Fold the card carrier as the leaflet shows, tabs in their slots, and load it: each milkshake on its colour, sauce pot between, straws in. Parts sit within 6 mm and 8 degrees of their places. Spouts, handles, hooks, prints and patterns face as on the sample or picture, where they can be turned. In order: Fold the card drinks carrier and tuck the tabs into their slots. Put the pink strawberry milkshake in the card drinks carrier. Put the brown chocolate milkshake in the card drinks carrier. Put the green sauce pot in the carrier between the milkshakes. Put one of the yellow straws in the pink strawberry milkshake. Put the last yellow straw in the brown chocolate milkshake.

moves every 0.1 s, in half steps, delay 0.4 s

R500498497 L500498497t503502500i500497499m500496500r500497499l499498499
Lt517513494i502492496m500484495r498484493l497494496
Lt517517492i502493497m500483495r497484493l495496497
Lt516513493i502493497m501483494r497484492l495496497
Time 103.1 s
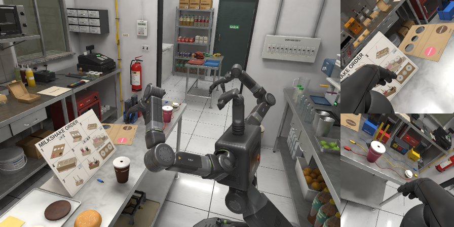C525 R593638643500600500416500554096t515488623i521606624m504606625r487607622l472604602e672638613 L463635508500600500584500445096t515512623i521394624m504394625r487393622l472396602e492630430

Lt515507494i501493497m501484492r498485490l497496497
Lt517504494i501493497m500484491r498486489
Lt517504493i501493496m500487492r498486488l499495496
Lt517502492i501494496m500491494r499491492l498495496
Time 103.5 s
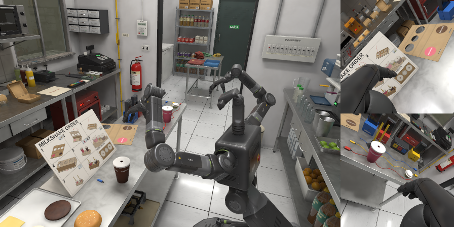C525 R593638642500600500416500554096t515488623i521606624m504606625r487607622l472604602e672637613 L463635508500600500584500445096t533526617i523389622m504375620r485376614l468393601e492630430

Lt517501492i501493495m500494496r500494495
Lt515501492i501491494m500495497r500497497l498496496
Lt513500493i501489492m500496497l499496496
Lt514501490i501490492m500496497l499496496
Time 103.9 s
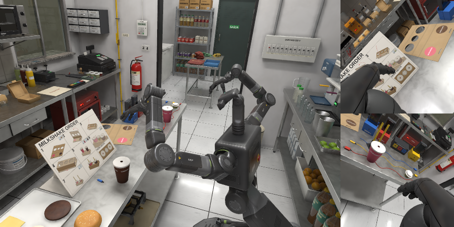C525 R593638642500600500416500554096t515488623i521606624m504606625r487607622l472604602e672637613 L463635508500600500584500445096t555527611i524380617m505357610r483358600l466389598e492630430

Lt515501488i501492493m500496497
Lt515501486i501492492m500496497l498496496
Lt514501485m500497497l498496496
Lt513500486l499496496
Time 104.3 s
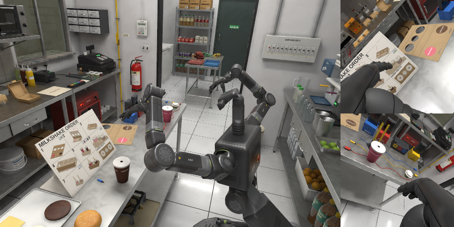C525 R593638642500600500416500554096t515488623i521606624m504606625r487607622l472604602e672637613 L463635508500600500584500445096t575521603i525367608m505351606r483355597l465386595e492630430

Lt511497488l499496496
Lt510497488l499496496
Lt509497486l499496496
Lt510496485l499496495
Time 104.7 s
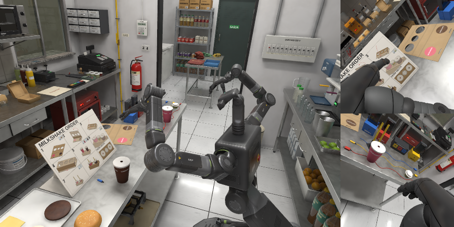C525 R593638642500600500416500554096t515488623i521606624m504606625r487607622l472604602e672637613 L463635508500600500584500445096t595519586i526360601m504347602r483355597l464384593e492630430

Lt508496487l499496495
Lt506496488l498496495
Lt504500490
Rr500498500 Ll498497496
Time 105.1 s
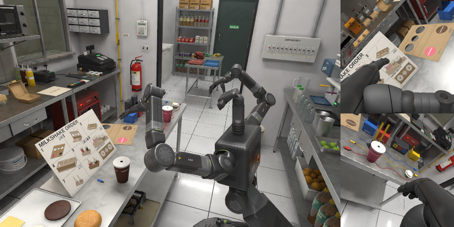C525 R593638642500600500416500554096t515488623i521606624m504606625r487607622l472604602e672637613 L463635508500600500584500445096t608513570i526359600m504347602r483355597l463379589e492630430

Ri501500500m501500500r500475500l501490505
Ri502500500m502500500r501445484l504460505 Ll500500499
Ri502500500r502442458l507438483
Rr502464448l506450456 Ll501501501
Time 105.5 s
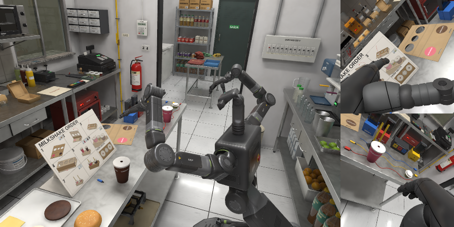C525 R593638642500600500416500554096t515488623i521606624m504606625r487606622l472604602e672637613 L463635508500600500584500445096t615505559i526359600m504347602r483355597l461376584e492630430

Rr501488467l503478457
Rr501499489l500499478
Rr501500498l500500494
Rt514506501i498498500m498491500r500500498
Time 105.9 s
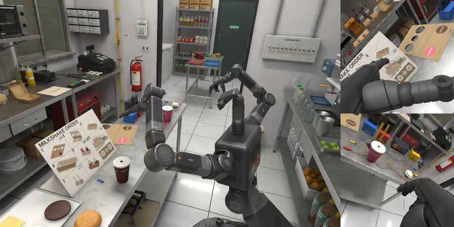C525 R593638642500600500416500554096t515488623i523605624m506606625r489541582l478540586e672637613 L463635508500600500584500445096t616505559i526359600m504347602r483355597l461376583e492630430

Rt520515501i498490502m498483501
Rt517527502i500483503m498483500l501500500
Rt508537501i502483503m498486501
Rt505534499i502483501m499484498
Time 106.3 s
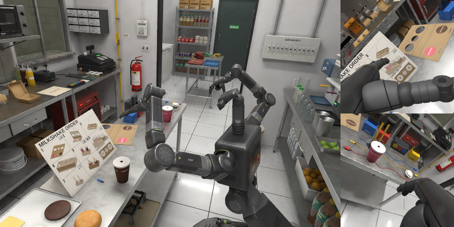C525 R593638642500600500416500554096t519489623i523605624m505604625r490540570l479538563e672637613 L463635508500600500584500445096t616506559i526359600m504347602r483355597l462376584e492630430

Ri500483500m500484498
Rt505510498i499483499m501485497
Rt507503498i499483498m501487498
Rt509501498i499483497m501488498
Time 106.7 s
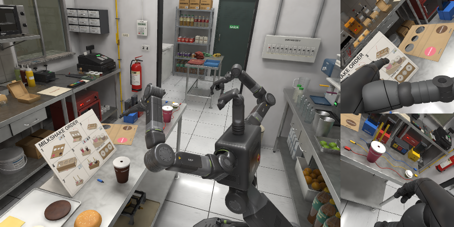C525 R593638642500600500416500554041t536527626i523584628m503582626r490539569l479538563e672637613 L463635508500600500584500445096t616506558i526359600m504347602r483355597l462376584e492630430

Rt509501497i498484495m501488497
Rt509501497i498484494m501488496
Rt509501497i499487494m500489496
Rt509500497i499491495m500489496
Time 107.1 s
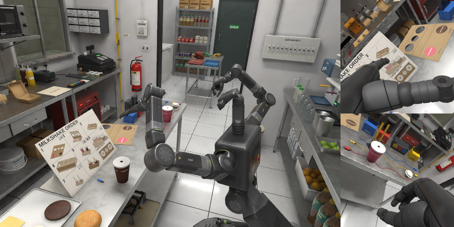C525 R593638642500600500416500554011t544537623i522562626m504563623r490539569l479538563e672637613 L463635508500600500584500445096t616506558i526359600m504347602r483355597l462376584e492630430

Rt508501497i499495496
Rt508501496
Rt508501496i500499499
R500496497t508501496
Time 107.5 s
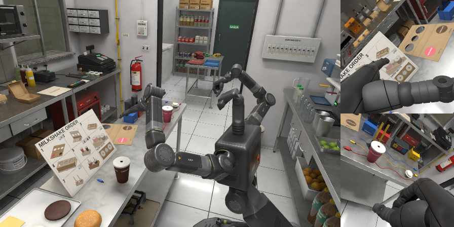C525 R593638642500600500416500554000t556537619i520544618m504549618r490539569l479538563e672637613 L463635508500600500584500445096t616506558i526359600m504347602r483355597l462376584e492630430

Rt507501496
Rt507502496
Rt507502496
R501498498t507502496
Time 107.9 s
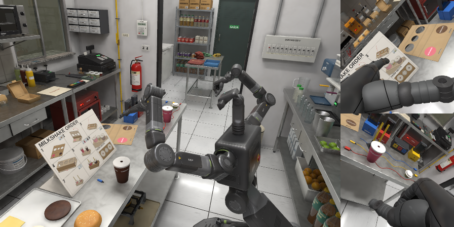C525 R593638642500600500416500554000t567539614i520541616m505545616r490539569l479538563e672637613 L463635508500600500584500445096t615506558i526359600m504347602r483355597l462376584e492630430

Rt506502495
R503492497t506502494 L503492497
R504480495t506502494e504482498 L504478495e492500509
R504462495502500501500t506502495e509464495 L505462494502500501500t500501499e489494517
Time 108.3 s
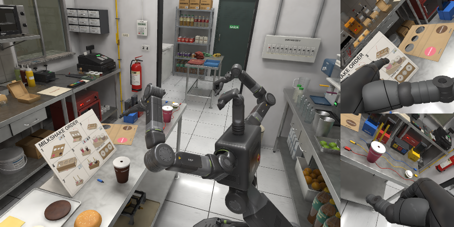C525 R593638642500600500416500554000t576541609i520541616m505545616r490539569l479538563e672637613 L463635508500600500584500445096t615507558i526359600m504347602r483355597l462376584e492630430

R504448495t506502495e510446490 L504448495e491482518
R503442497t506502495e507434488 L503442497e494474523
R501446498t505503494e507436488 L501446498e497470520
R498452499t505503494e508442491 L500454500e499470514
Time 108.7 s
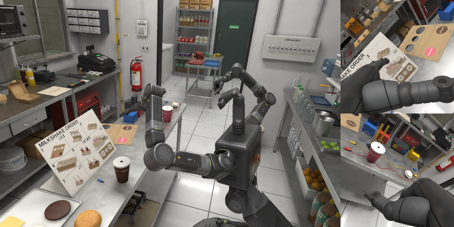C525 R593634642500600500416500554000t584544601i520541616m505545616r490539569l479538563e673634612 L463630508500600501584501445096t615507558i526359600m504347602r483355597l462376584e491630432

R498458499t505503494e508448493 L498460499e502468510
R498456499t506503492e507448495 L497458500e502468510
R498454499t506504491e507446495 L498456499e501466511
R498452499t504503493e505442494 L498452499e502466514
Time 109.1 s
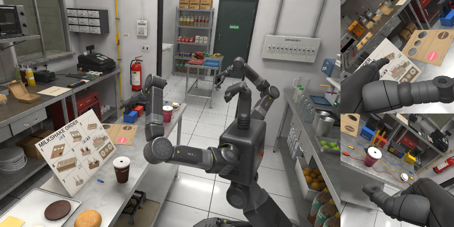C525 R594624642499600500416499554000t591547594i520541616m505545616r490539569l480538563e675621610 L464620507500600501584501446096t616507557i526359600m504347602r483355597l462376584e490624435

R497454500e505446494 L497456500e502468514
R497458500e503450497 L497462500e500472513
R497462500e503454500 L497464500e499474514
R497470500e504460501 L497472500e497480513
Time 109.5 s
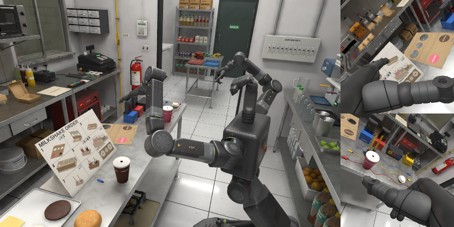C525 R594615642499600500416499554000t598551584i520541616m505545616r490539569l480538563e676609609 L464611507500600501584501446096t616507557i526359600m504347602r483355597l462376584e491617438

R497484500498500499500e500478503 L497486500498500499500e496496515
R497496500e499492502 Le496506512
hold
hold
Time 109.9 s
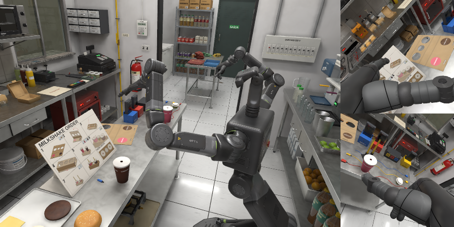C525 R593607642499600500416499554000t599552583i520541616m505545616r490539569l480538563e677600608 L463604508500600501584501445096t616507557i526359600m504347602r483355597l462376584e491612441

hold
hold
B501500502
L498498499 B506500509
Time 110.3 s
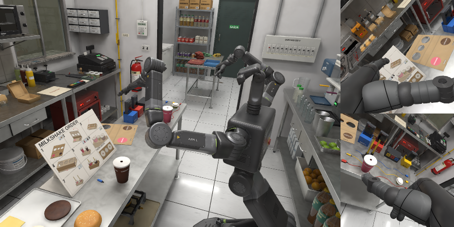C525 R593607643500600499416500554000t599552583i520541616m505545616r490539569l480538563e676599608 L463604508500600500584500446096t616507557i526359600m504347602r483355597l462376584e490613442

B514501523
B524502538
B532502551
B539503561
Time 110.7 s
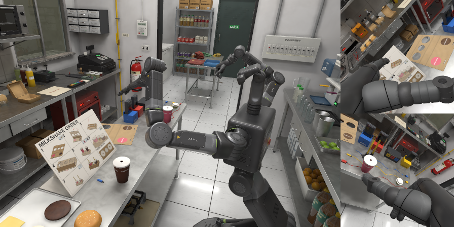C525 R592607642500600500416500554000t599552583i520541616m505545616r490539569l480538563e675599609 L463603507500600500584500446096t616507557i526359600m504347602r483355597l462376584e490613442

B543504569
B546505574
B547505576
B546505574
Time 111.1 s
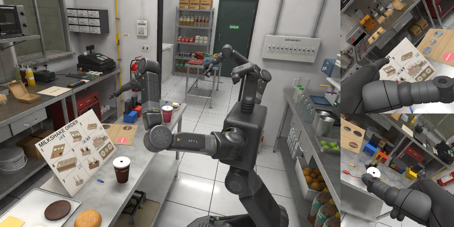C525 R560607645500600500409500542000t599552583i520541616m505545616r490539569l480538563e647599624 L452603493500600500591500459096t616507557i526359600m504347602r483355597l462376584e488613432

B543504571
B539504564
B533503553
B526502541
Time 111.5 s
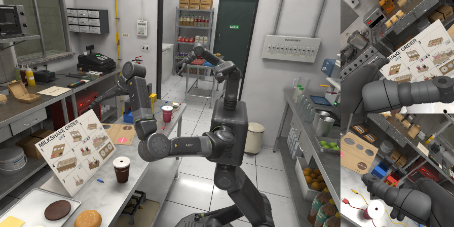C525 R511607641500600499402500521000t599552583i520541616m505545616r490539569l480538563e602599638 L438603468500600500598500479096t616507557i526359600m504347602r483355597l462376584e487613416

B518501529
B508500513
hold
hold
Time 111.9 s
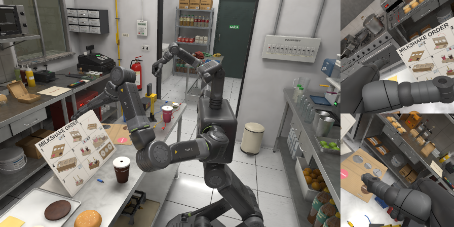C525 R476607630501600500400501505000t599552583i520541616m505545616r490539569l480538563e566599643 L431604448500600500600500496096t616507557i526359600m504347602r483355597l462376584e489613405

hold
hold
hold
hold
